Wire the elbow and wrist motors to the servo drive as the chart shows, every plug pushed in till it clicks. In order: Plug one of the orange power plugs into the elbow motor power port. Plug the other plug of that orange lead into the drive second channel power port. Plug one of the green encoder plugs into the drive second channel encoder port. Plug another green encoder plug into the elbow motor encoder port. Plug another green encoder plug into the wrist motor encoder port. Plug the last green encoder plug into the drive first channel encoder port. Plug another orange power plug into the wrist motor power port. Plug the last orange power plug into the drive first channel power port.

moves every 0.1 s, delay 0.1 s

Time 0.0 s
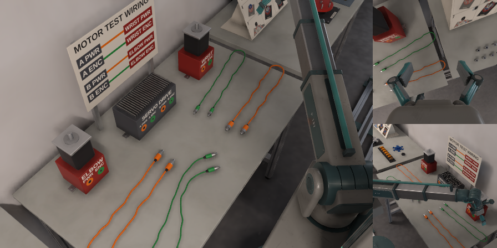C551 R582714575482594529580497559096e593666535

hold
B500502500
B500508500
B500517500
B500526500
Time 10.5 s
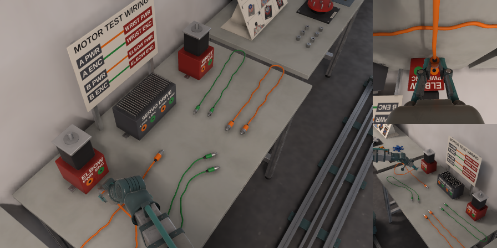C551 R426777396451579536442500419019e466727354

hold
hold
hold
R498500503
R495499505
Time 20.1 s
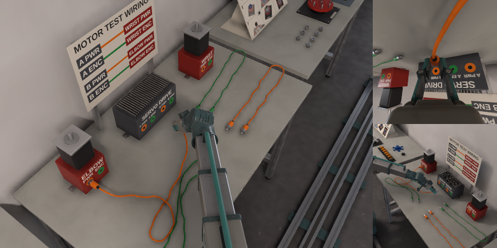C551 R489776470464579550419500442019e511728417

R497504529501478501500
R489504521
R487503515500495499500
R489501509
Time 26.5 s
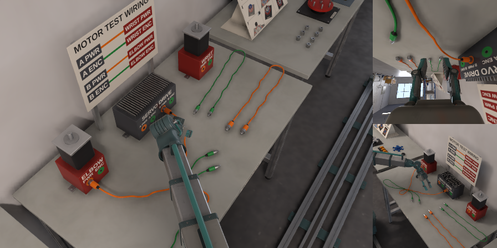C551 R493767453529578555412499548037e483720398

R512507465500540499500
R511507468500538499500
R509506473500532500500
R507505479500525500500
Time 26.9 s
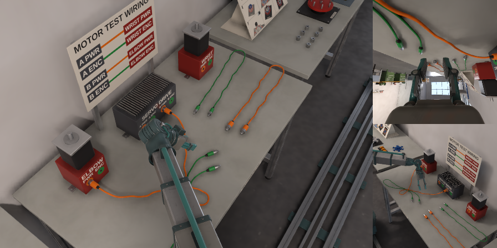C551 R497769442551578537441500581037e476722397

R504504485500517500500
R503503490499511500500
R502502493499507500500
R501501496499505500500
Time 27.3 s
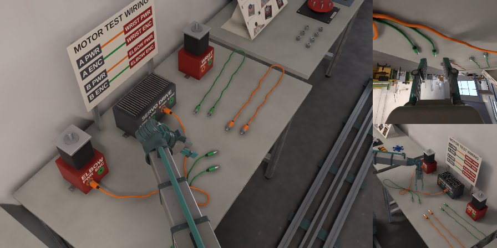C551 R499771436558577525462499592037e474724399

hold
R500500499
hold
hold
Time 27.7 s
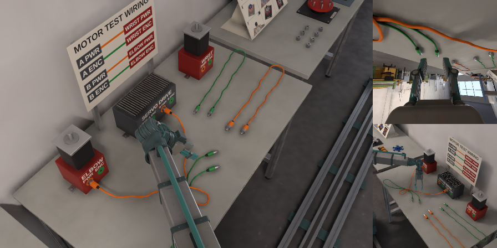C551 R500771435559578521466500594037e474724399

R508504504500499500495
R517508508
R529514513500498500500
R536518516500498500500
R540522518500497500500
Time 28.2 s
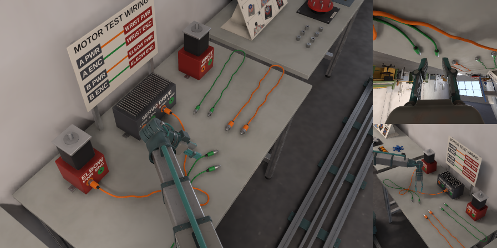C551 R504773437559578522465500594032e478726401

R538524517
R528524513
R517523507
R508517503
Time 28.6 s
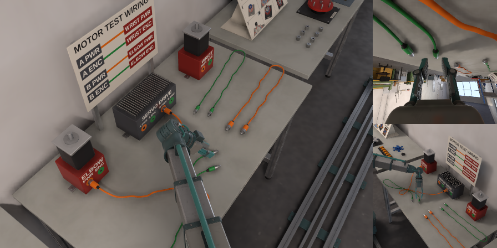C551 R516781442558578523463500593032e488732405

R504512501
hold
hold
hold
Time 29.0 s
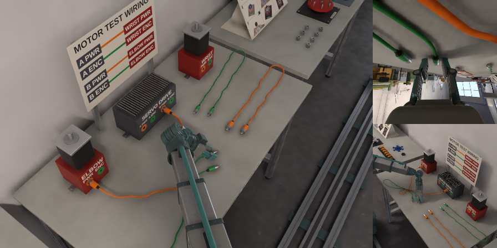C551 R518785443558578523463500593032e490736406

R500500500500500500468
hold
hold
hold
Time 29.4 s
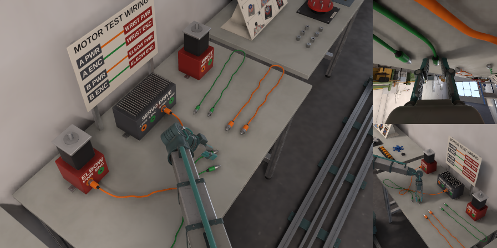C551 R518786443558578524463500593022e490736406

hold
hold
hold
hold
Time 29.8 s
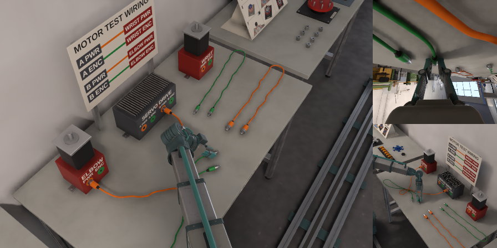C551 R518786443558578524463500593014e490736406

R500489501500499500500
R499478503500496500500
R497469511500486500500
R494469519500475500500
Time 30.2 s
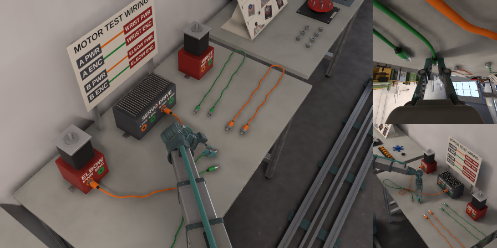C551 R518783444558578524461500592014e490734406

R492475527500466500500
R491484530501461500500
R490490532501459500500
R490493532501458500500
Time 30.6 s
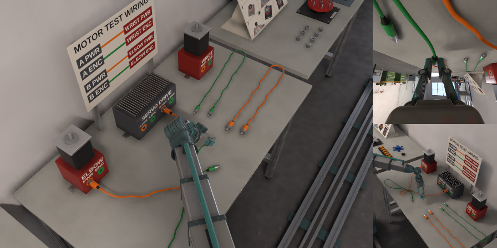C551 R516774451547578541434500575014e494727403

R490495532501458500500
R490495532501457500500
R490496532501457500500
R490495531501458500500
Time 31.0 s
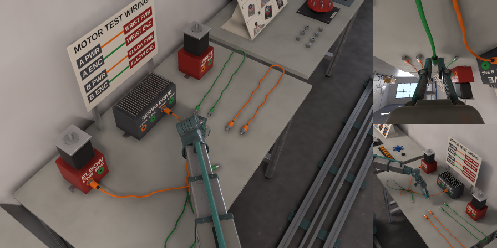C551 R513773461523578558407500536014e503725404

R490496531501458500500
R490496531500458500500
R489496531500457500500
R489496531500457500500
